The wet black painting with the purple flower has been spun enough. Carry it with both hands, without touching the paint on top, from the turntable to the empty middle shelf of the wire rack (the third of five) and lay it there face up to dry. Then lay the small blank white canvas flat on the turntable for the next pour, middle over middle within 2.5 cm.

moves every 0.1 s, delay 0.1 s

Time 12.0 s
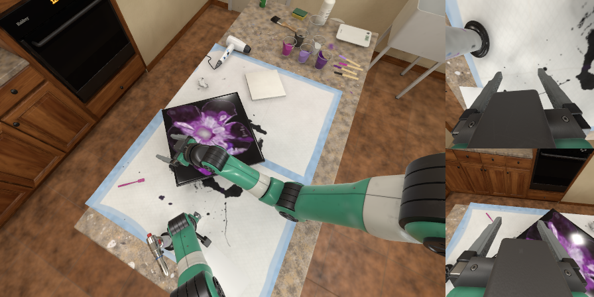C567 R447653319426554540548500588080e546624265 L469708251500600500548500588080e489598218 E438567

hold
E509499
E531495
E564490
E598485
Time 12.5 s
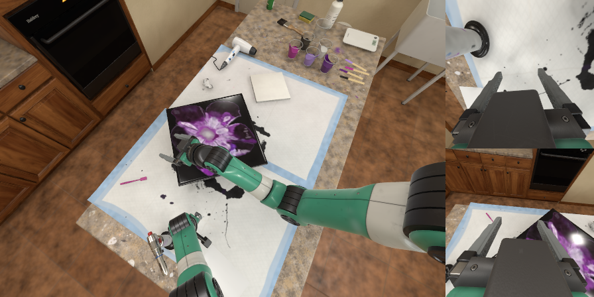C567 R453654322429554545553500585080e548624262 L470708253500600500553500585080e488598219 E442566

E627481
E644479
E648478
E638479
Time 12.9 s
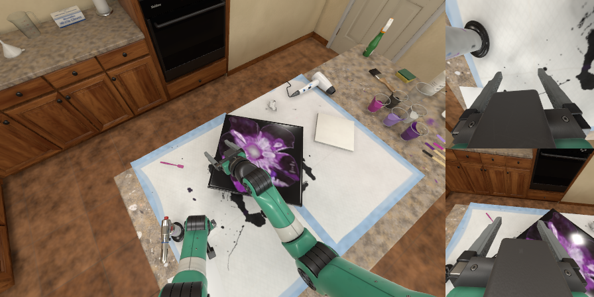C562 R502655332460554574588500548080e556625233 L483709263500600500588500548080e482600225 E471562

E615482
E581488
hold
hold
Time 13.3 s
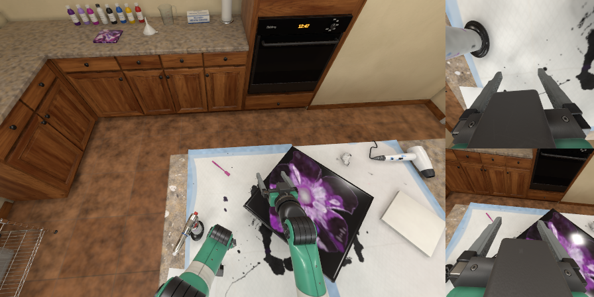C558 R546656319497554584600500503080e550627206 L498710265500600500600500503080e480601232 E498558

hold
hold
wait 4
L501500502501502500500
L503501505503505500500
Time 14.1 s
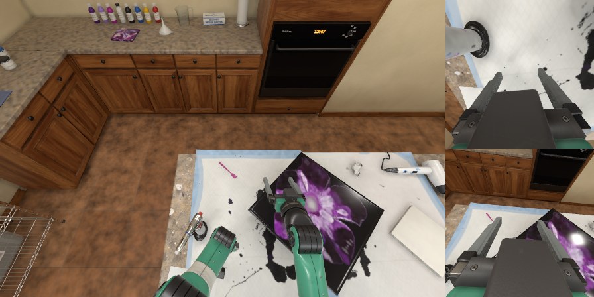C558 R550656317501554584600500499080e549627204 L500710265500600500600500499080e480601233 E500557

L506502510505510499500
L509502514508515499500
L511501518510521499500e496517485
L514499522513526500500e495520481
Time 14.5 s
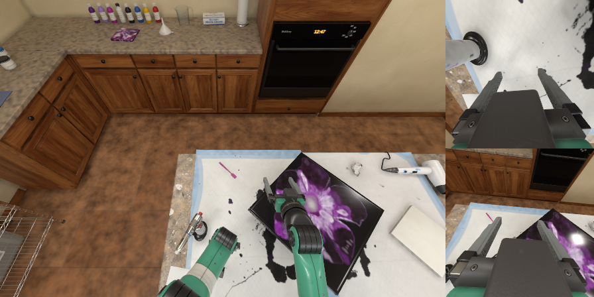C558 R550656317501554584600500499080e549627204 L502711268501600505599500488080e480603231 E500557

L516497524516530501500e493525475
L518493526519533502500e492527472
L519488526521535503500e490528470
L520482525522537505500e488528467
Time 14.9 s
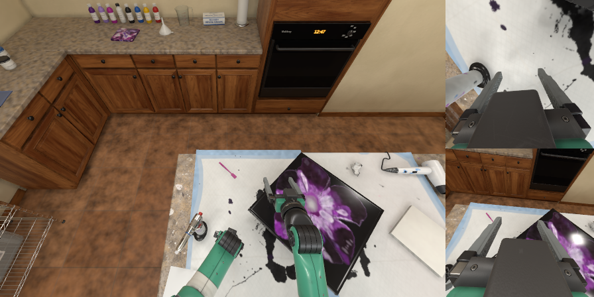C558 R550656317501554584600500499080e549627204 L507710276504598521591505458080e478610225 E500557

L519476522524537507500e485528465
L518469519525537508500
L516464515526536509500
L513458512526534510500
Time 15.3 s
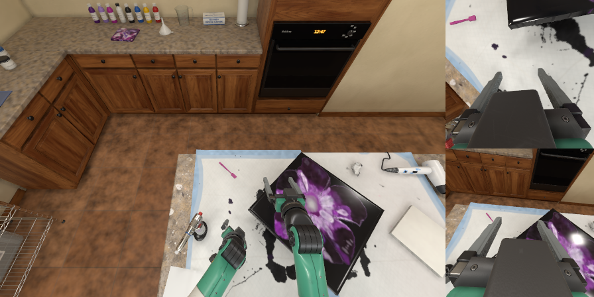C558 R550656317501554584600500499080e549627204 L513702282511590542566525429080e474618215 E500557

L510455508526531511500
L508453504525528512500
L505453501524525512500
L503455499522521511500
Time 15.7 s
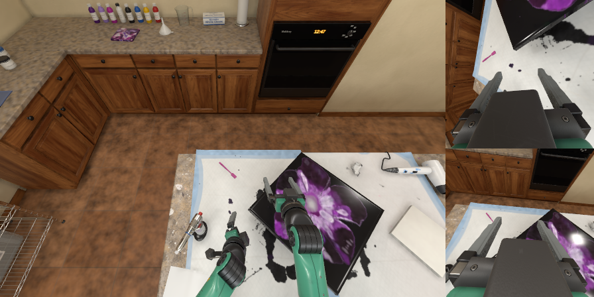C558 R550656317501554584600500499080e549627204 L516688285518578560536552422080e468625204 E500557

L501459497519518510500
L500464497516514508500
L500472497512510507500
L499480498509507505500
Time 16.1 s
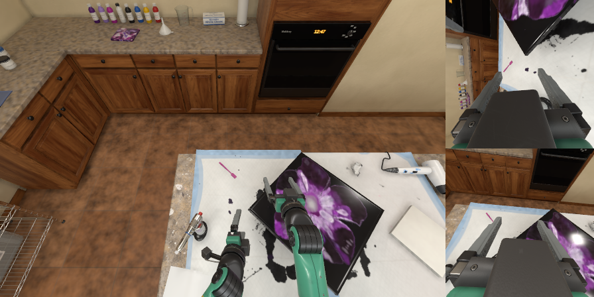C558 R550656317501554584600500499080e549627204 L516676284523567571515569430080e462628196 E500557

hold
hold
hold
hold
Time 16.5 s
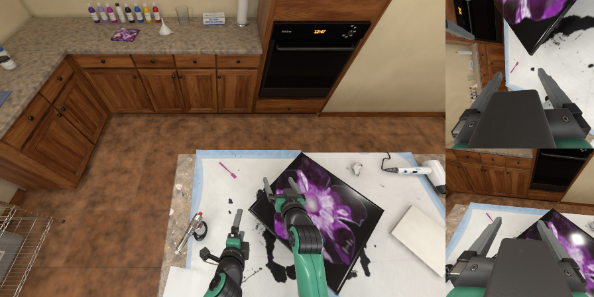C558 R550656317501554584600500499080e549627204 L516672284524563574509574433080e460629194 E500557

hold
B499498501
B497494505
B494488510
B491481515
B489475519
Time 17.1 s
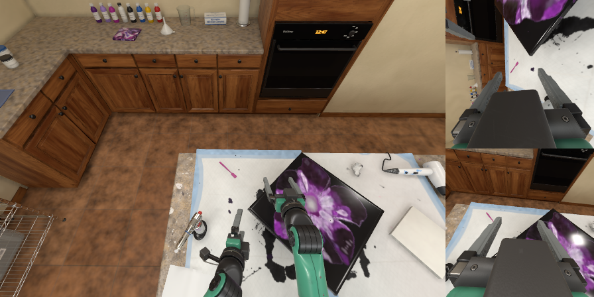C558 R550656317501554584600500499080e549627204 L516672284524563574509574433080e460629193 E500557

B486469523
B484464528
L501500499 B482458532
B480453536
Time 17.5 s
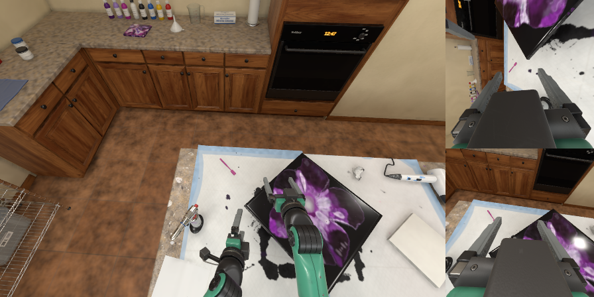C558 R550656317501554584600500499080e549627204 L516672284524563574509574433080e460629193 E500557

B478449539
B476445542
B475441545
B474437548
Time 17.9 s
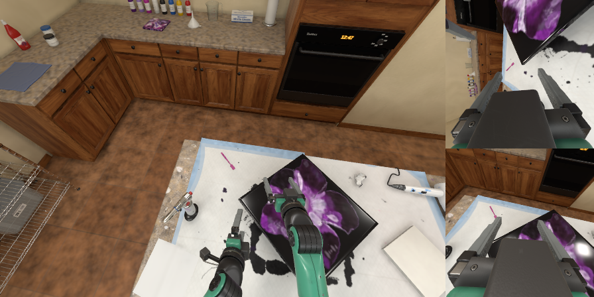C558 R550656317501554584600500499080e549627204 L516672284524563574509574433080e460629193 E500557

B473434550
B471432552
B471431553
B471430554
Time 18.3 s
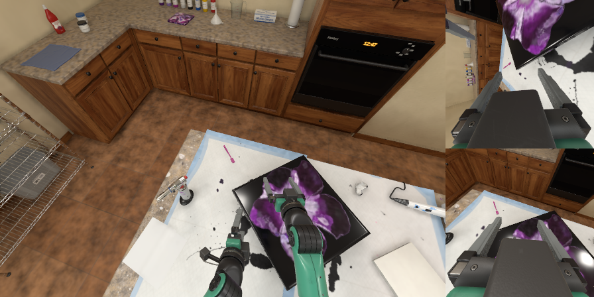C558 R550656317501554584600500499080e549627204 L516672284525563574509574433080e460629193 E500557

B471429554
B470429554
B470429554
B471430553
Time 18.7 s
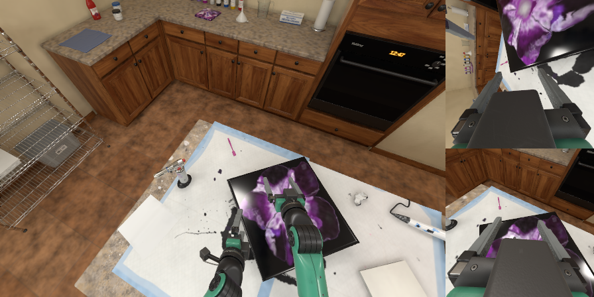C558 R550656317501554584600500499080e549627204 L516672283525563574509574433080e460629193 E500557

B472432552
B473434550
B474437549
B475440546
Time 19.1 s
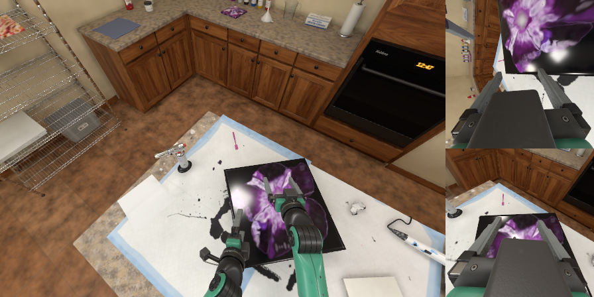C558 R550656317501554584600500499080e549627204 L516672283525563574509574433080e460629193 E500557

B476444543
B477448540
B479453537
B481458533
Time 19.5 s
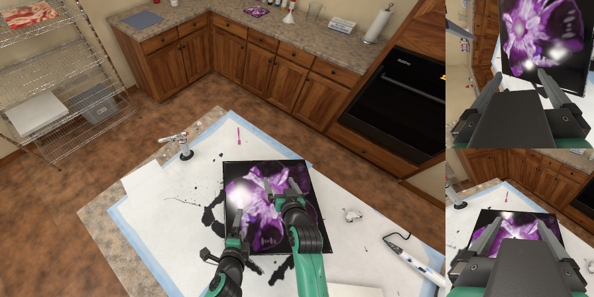C558 R550656317501554584600500499080e549627204 L516672283525563574509574433080e460629193 E500557

B484463528
B486468524
B488474520
B491480516
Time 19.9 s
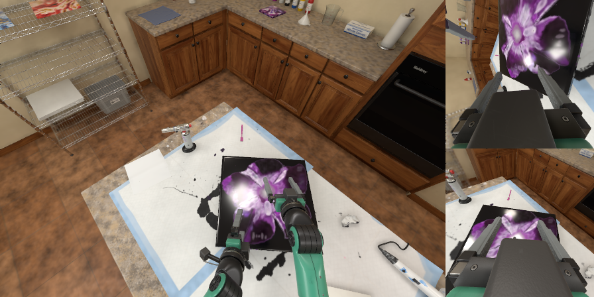C558 R550656317501554584600500499080e549627204 L516672283524563574509574433080e460629193 E500557

B494486511
B496492506
hold
hold
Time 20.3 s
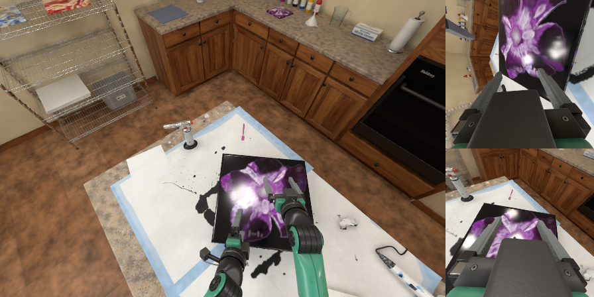C558 R550656317501554584600500499080e549627204 L516672284524563574509574433080e460629193 E500557

hold
hold
hold
R507502499500498498460 L496500504500500500460
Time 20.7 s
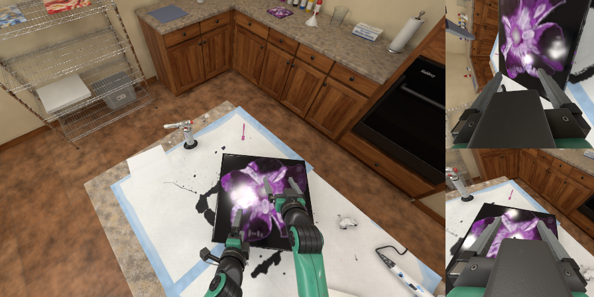C558 R550656317501554584600500499080e549627204 L516672284524563574509574433080e460629193 E500557

R515505498500495495460 L492501510500500500460
R527509497499491490460 L486502518500500500460
R536513496499488486460 L481502525499500500460
R542515496498485483460 L477502529499500500460
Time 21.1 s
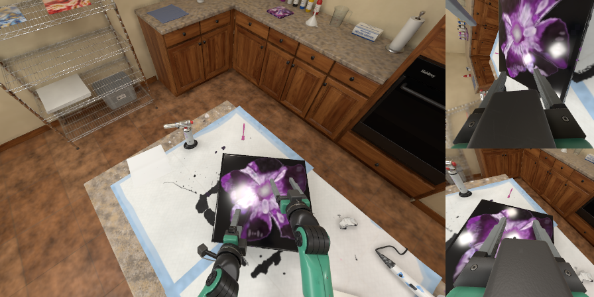C558 R555658316499554584600494505051e550627204 L514672287524563573509574433053e460629194 E500557

R545515495498484482460 L475503531499500500460
R545515495498483481470 L475503531499500500461
R545515495499483480500 L475503531
R543515495499482480500 L476502530499500499500
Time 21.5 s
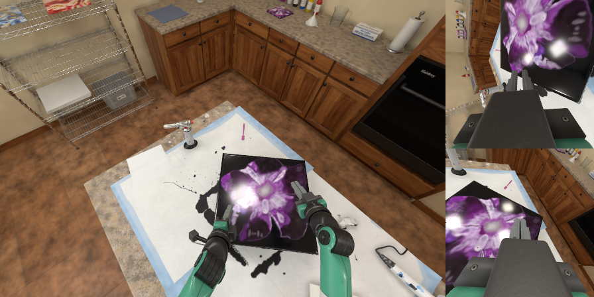C558 R568663315495557582594476522000e555626205 L506673296525564573509573432003e460628199 E500557

R542514495498482480500 L477502529
R540514495498482480500 L478502528499500499500
R539513495498483480500 L478503528498500500500
R537513495498483480500 L478503527
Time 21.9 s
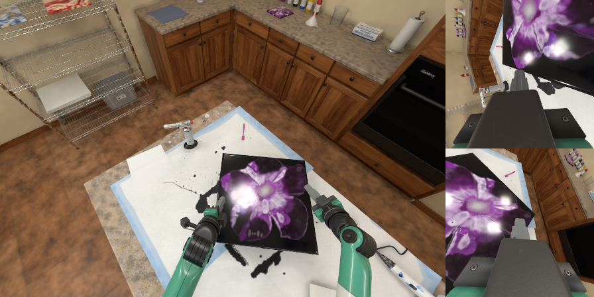C558 R581667313492559580581458540000e561624208 L499674305526565572510572431000e459626205 E500557

R536513496498483480500 L479503526498500500500
R535512496498482480500 L480502525
R534512496498482480500 L481502524498500500500
R534512496498482480500 L481502523498500500500
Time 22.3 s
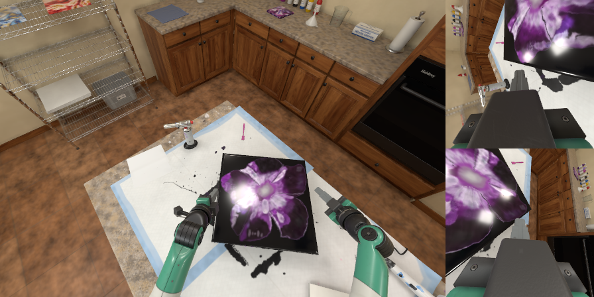C558 R592671312490563577562443554000e567621212 L493675314526566570510571430000e459623212 E500557

R532512495498483480500 L482502523498500499500
R529511496498484482500 L484503520498500499500
R524509496499486484500 L486502517
R519506498499490488500 L489502513
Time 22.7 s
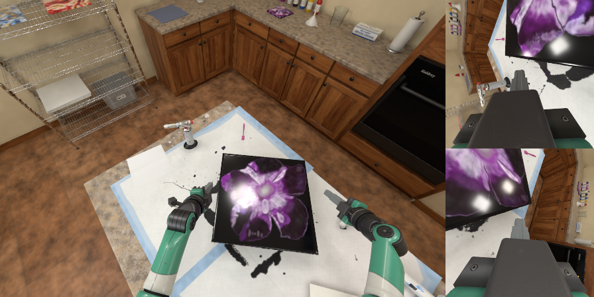C558 R602675310489567574538434565000e574616217 L488676321527567569510569428000e458620220 E500557

R513504498499493491500 L492501509499500500500
R508502499
hold
hold
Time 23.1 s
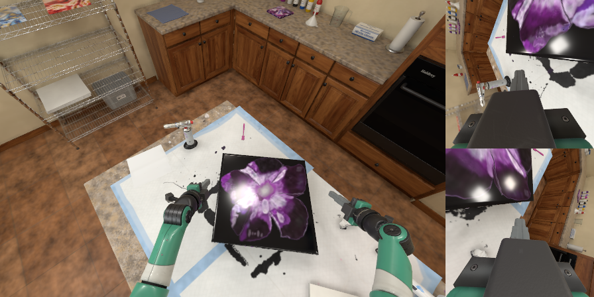C558 R606676310490568573527432568000e578613219 L485676323527568568510568428000e457617224 E500557

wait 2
R500501500
R500505500e501504501 L500504500e501504500
R500512500e501511501 L500512500e501512500
R500522500e501519501 L500522500e501520501
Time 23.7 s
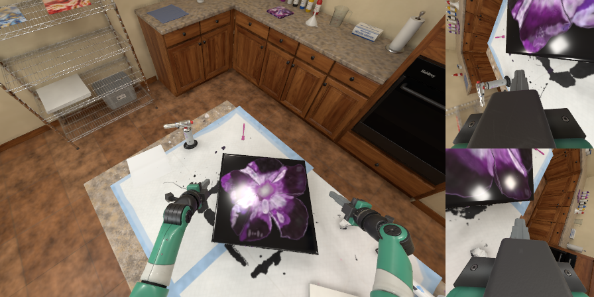C558 R607676310490568572526432568000e579612219 L485676324527568568510568428000e457617224 E500557

R500530500e502523502 L500530500e501525502
R500534500e503525503 L500534500e501527502
R500532500e502527502 L500532500e501528501
R500530500e501528501 L500530500e501528500
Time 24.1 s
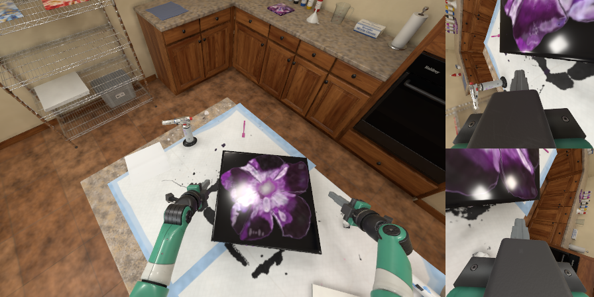C558 R606678310490568572526432568000e579611220 L485678324527568568510568428000e457616224 E500557

R500529500e500528501 L500529500e501528500
R500528500e500528500 L500528500e501528500
R500526500e500529499 L500526500e500529499
R500520500e498531497 L500521500e500530497
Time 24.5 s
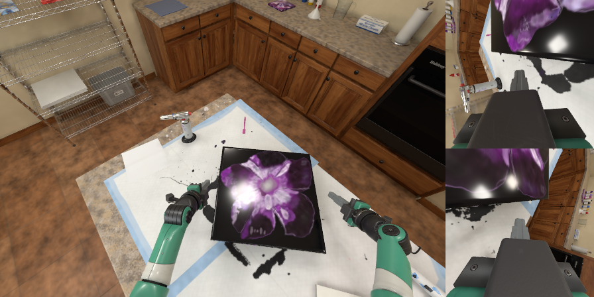C558 R606678310490568572526432568000e579611220 L485678324527568568510568428000e457615225 E500557

R500513500e498522497
Re499513498
hold
hold
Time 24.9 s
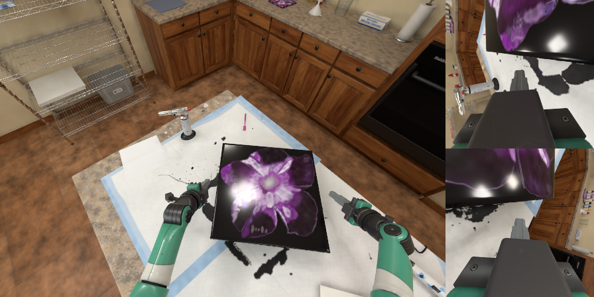C558 R607676310490568572526432568000e579612219 L485676324527568568510568428000e457617224 E500557

hold
R498502499 L502503501
R492510500 L507511501
R486518504500499500500 L514519499500499500500
R481521505 L518521498
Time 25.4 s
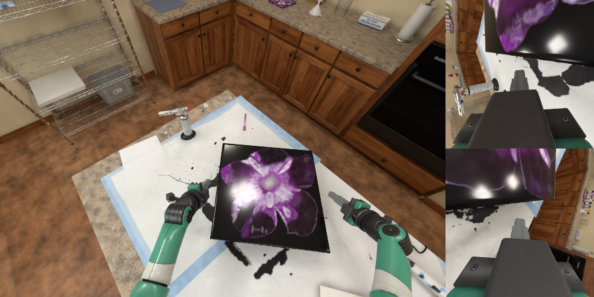C558 R605677310490568572526432568000e578613219 L486678324527568568510568428000e457617225 E500557

R480518506 L521518498
R479513504 L522512499
R479509504 L521508499
R483504503 L517504499
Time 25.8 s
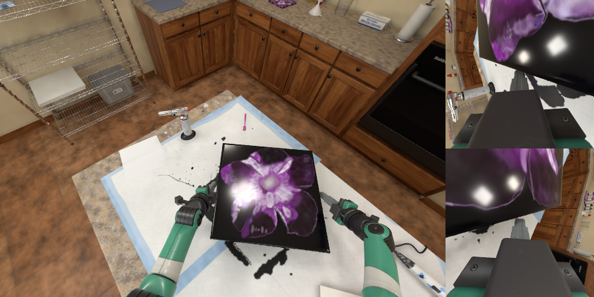C558 R599683311490568572526432568000e577612222 L492683323526568569511568428000e461613228 E500557

R487502502 L513502499
R488502501 L513501498
R489502501 L512500498
R490502500 L509498499
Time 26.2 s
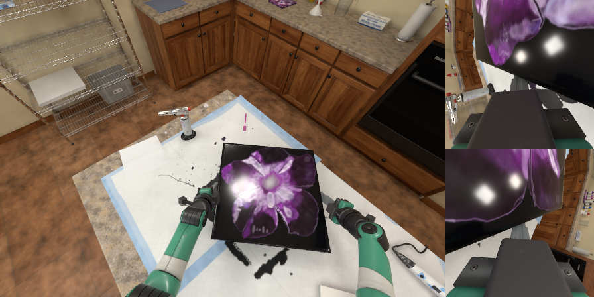C558 R598683312492568573526431567000e574614221 L494685323525569568511568428000e463611230 E500557

R490500500 L507494501
R491497500 L507492501
R491494500 L507489501
R492492500 L507488500
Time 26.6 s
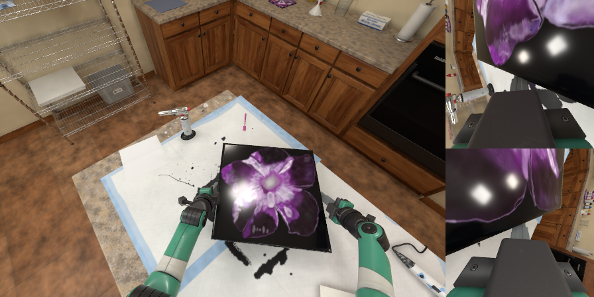C558 R598683312492568573526431568000e574614221 L494684323525569568511568428000e463611230 E500557

R492492500 L506489500
L507491500
R492497501 L507494501
hold
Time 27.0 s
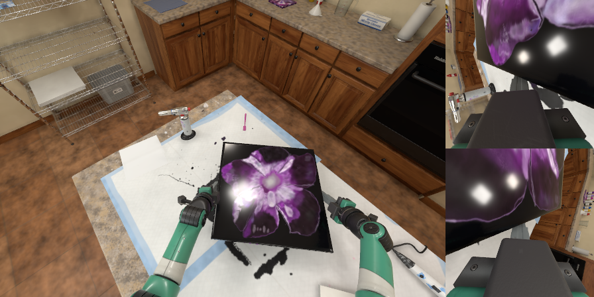C558 R598680312492568573526431568000e573615219 L494681323525569568511568428000e463613228 E500557

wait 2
L507496501
R492495500e498495500 L507491500e502494500
R492487500e498486500 L507483500e502486500
R492477500e498478499 L507473500e502478499
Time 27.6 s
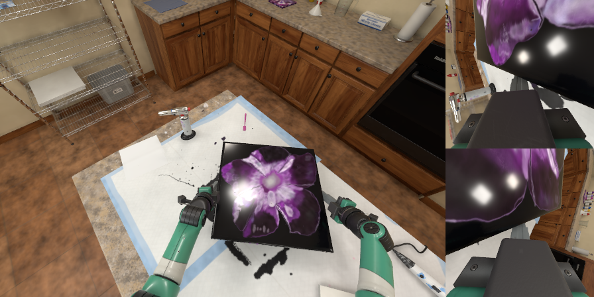C558 R598680312492568573526431568000e573615219 L494681323525569568511568428000e463614227 E500557

R492471501e498474499 L507467501e501473498
R492469501e498473499 L507466501e501472498
R492473501e498472500 L506470500e502471500
R492481501e499477501 L506478500e502475502
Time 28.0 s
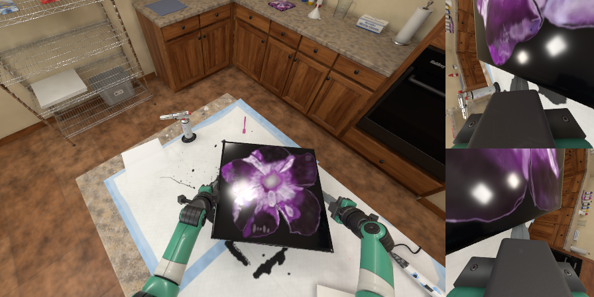C558 R598679312492568573526431568000e573615219 L494680323525569568511568428000e463614227 E500557

hold
hold
hold
hold
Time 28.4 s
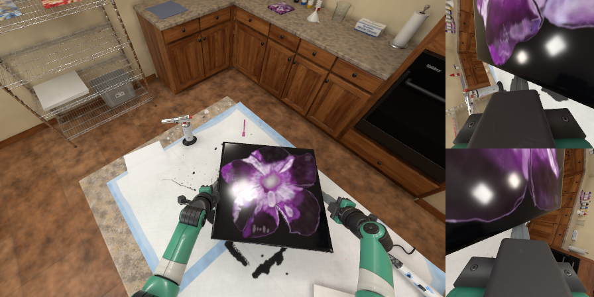C558 R598680312492568573526431568000e573615219 L494681323525569568511568428000e463614227 E500557

R491494502 L506491502
R489488505 L504485504
R484480513500498502500 L498477510501500499500
R478475522501497502500 L492471516501499499500
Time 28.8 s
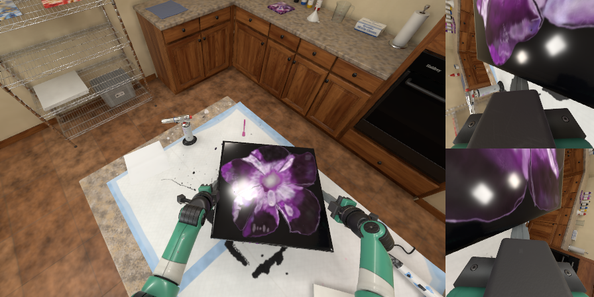C558 R597678313492568573526431568000e573615219 L494679323525569568511568428000e462614227 E500557

R471472530501496501500 L485468522502499499500
R466472534501496501500 L480468525502498499500
R462474535501496501500 L476470525502498499500
R460475535501496502500 L474472525501498499500
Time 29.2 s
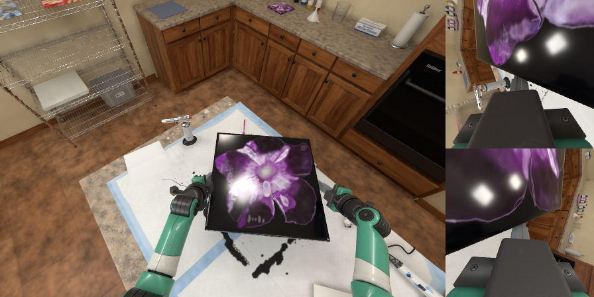C558 R591670321490568573524431568000e571614222 L487671330523568570512569429000e460613229 E500557

R457475534501495502500 L471472523501498499500
R455475532 L469473521501497499500
R453474530501495501500 L467472517501497499500
R453474526501495501500 L467472513501497499500
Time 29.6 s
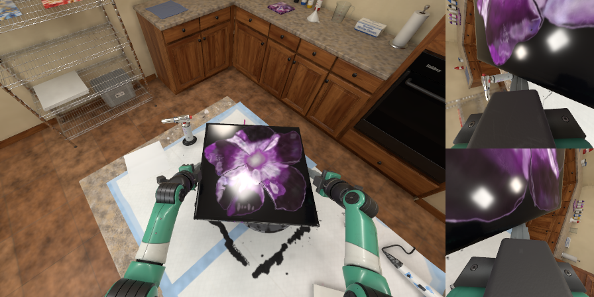C558 R581663331488567573522430568000e568610229 L477663336521568571514569429000e456610233 E500557

R455476521 L469473510502498499500
R459477516501496502500 L474476506501498499500
R467482511500496502500 L481481503501499499500
R474486507 L489485501
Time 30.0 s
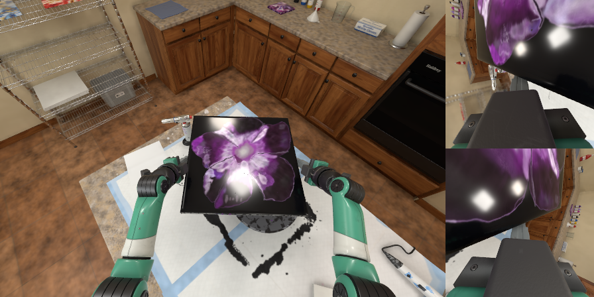C558 R570656337485566573520429568000e564607234 L465656339519567572517570430000e451609235 E500557

R482491504 L497490501501500499500
L502494500
hold
hold
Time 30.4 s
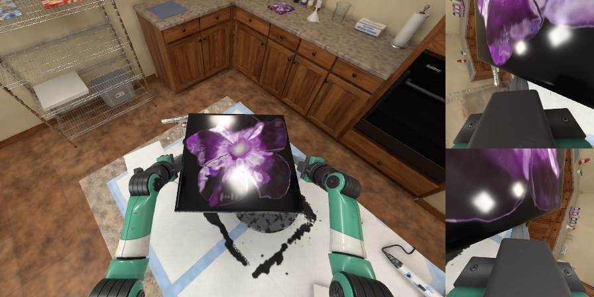C558 R566654338484567573519430568000e562606235 L462653340518567572517570431000e450609234 E500557

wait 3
B501501502
B503501505
B504502509
B505502511
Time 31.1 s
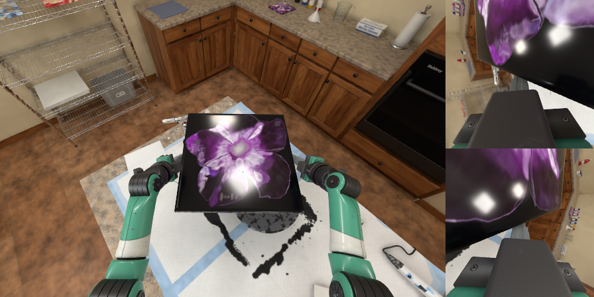C558 R566653338484567573519430569000e562606235 L462653339518567572517570431000e450609234 E500557

B506503513
B508503515
B508504516
B508504517
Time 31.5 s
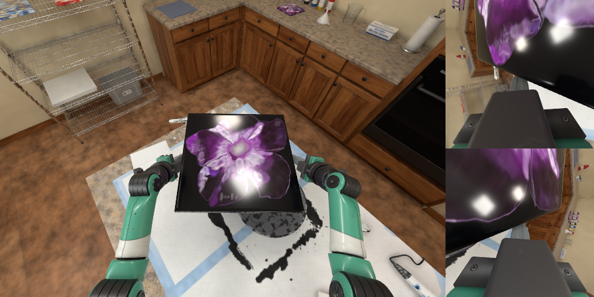C558 R566653338484567573519430569000e562606235 L462653339518567572517570431000e450609234 E500557

B508504518
B509503518
B508503517
B508503515
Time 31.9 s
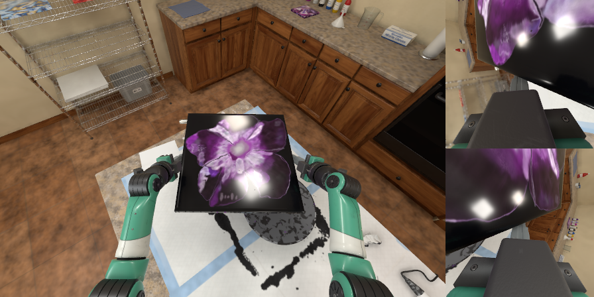C558 R566653338484567573519430569000e562606235 L462653339518567572517570431000e450609234 E500557

B507503514
B506503512
B504502510
B503502507
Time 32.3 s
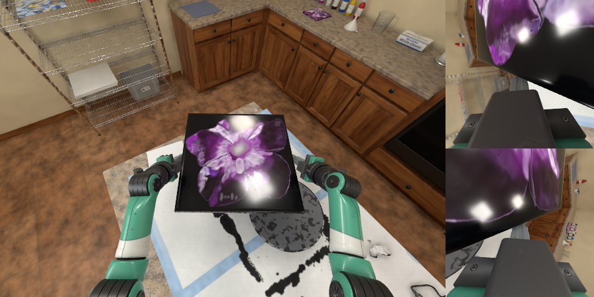C558 R566653339484567573519430568000e562606235 L462653340518567572517570431000e450609234 E500557

B502501504
hold
B501500502
B502501505
